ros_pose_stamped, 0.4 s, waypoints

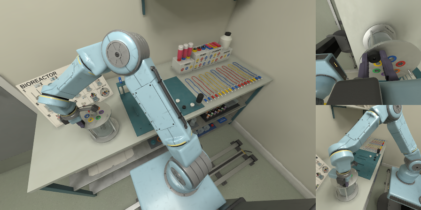R 439 341 191, 0 0 -100, 99 14 0, 24. Base. Camera 8 151 710, 56 -28 -78, -45 -90 0
pose: {position: {x: 0.4390, y: 0.3409, z: 0.1905}, orientation: {x: -0.656, y: -0.755, z: -0.001, w: 0.001}}
gripper: {position: 0.0244}
base: {forward: 0.0000, left: 0.0000, turn_left: 0.000}

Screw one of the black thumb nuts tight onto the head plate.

pose: {position: {x: 0.4429, y: 0.3510, z: 0.1905}, orientation: {x: -0.920, y: -0.393, z: -0.001, w: 0.001}}
gripper: {position: 0.0000}
base: {forward: 0.0000, left: 0.0001, turn_left: 0.000}
